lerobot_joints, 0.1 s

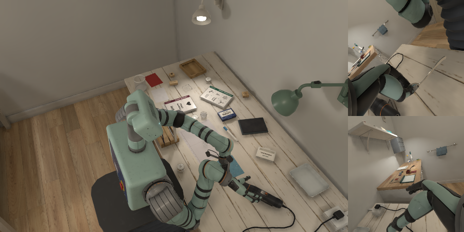R joints 21 -2 -13 144 -9 -134 143, 419 -274 318, 87 -8 -49, -11 -99 -3, 81, tips 13 -10 103, 18 89 104, 3 90 105. L joints 59 18 -59 83 102 -78 -16, 393 -85 87, -8 2 -100, 21 98 0, 0, tips 13 -32 103, 15 -43 104, 4 -41 104. Torso joints 269. Base. Camera -72 -748 1462, 23 64 -74, 92 -40 -6
{"right_j1.pos": 21.5, "right_j2.pos": -2.2, "right_j3.pos": -13.2, "right_j4.pos": 144.1, "right_j5.pos": -8.6, "right_j6.pos": -134.4, "right_j7.pos": 143.2, "right_grip.pos": 100, "right_thumb_x.pos": 12.6, "right_thumb_y.pos": -10.3, "right_thumb_z.pos": 103.3, "right_index_x.pos": 17.8, "right_index_y.pos": 89.0, "right_index_z.pos": 104.3, "right_middle_x.pos": 3.4, "right_middle_y.pos": 89.6, "right_middle_z.pos": 105.3, "left_j1.pos": 58.7, "left_j2.pos": 17.9, "left_j3.pos": -59.3, "left_j4.pos": 83.1, "left_j5.pos": 102.0, "left_j6.pos": -77.9, "left_j7.pos": -16.0, "left_grip.pos": 0, "left_thumb_x.pos": 13.4, "left_thumb_y.pos": -31.6, "left_thumb_z.pos": 102.9, "left_index_x.pos": 14.7, "left_index_y.pos": -42.8, "left_index_z.pos": 104.1, "left_middle_x.pos": 4.4, "left_middle_y.pos": -41.3, "left_middle_z.pos": 104.2, "t1.pos": 268.5, "forward.pos": 0.0, "left.pos": 0.0, "turn_left.pos": 0.0}

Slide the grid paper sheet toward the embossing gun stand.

{"right_j1.pos": 21.5, "right_j2.pos": -2.2, "right_j3.pos": -13.2, "right_j4.pos": 144.1, "right_j5.pos": -8.7, "right_j6.pos": -134.4, "right_j7.pos": 143.3, "right_grip.pos": 100, "right_thumb_x.pos": 12.6, "right_thumb_y.pos": -10.3, "right_thumb_z.pos": 103.3, "right_index_x.pos": 17.8, "right_index_y.pos": 89.0, "right_index_z.pos": 104.3, "right_middle_x.pos": 3.4, "right_middle_y.pos": 89.6, "right_middle_z.pos": 105.3, "left_j1.pos": 58.0, "left_j2.pos": 23.3, "left_j3.pos": -58.4, "left_j4.pos": 84.9, "left_j5.pos": 105.2, "left_j6.pos": -80.3, "left_j7.pos": -18.2, "left_grip.pos": 0, "left_thumb_x.pos": 14.4, "left_thumb_y.pos": -45.9, "left_thumb_z.pos": 97.5, "left_index_x.pos": 16.3, "left_index_y.pos": -31.7, "left_index_z.pos": 99.1, "left_middle_x.pos": 4.3, "left_middle_y.pos": -36.6, "left_middle_z.pos": 101.8, "t1.pos": 268.6, "forward.pos": 0.0, "left.pos": -0.1, "turn_left.pos": 0.0}
